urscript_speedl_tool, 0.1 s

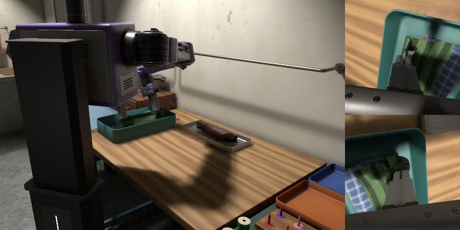R -84 438 1410, 31 91 -27, 58 -40 -71, 3. L -230 437 1290, 22 92 -32, -58 39 71, 2. Base. Camera 536, 0 32 95, 100 1 0

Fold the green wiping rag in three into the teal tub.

speedl(in_tool([0.002, -0.059, 0.007, 0.00, 0.00, 0.00]), a=5) # right
rq_move(244) # right
speedl(in_tool([-0.001, 0.056, 0.010, 0.00, 0.00, 0.00]), a=5) # left
rq_move(244) # left
set_base([0.000, 0.000, 0.00])
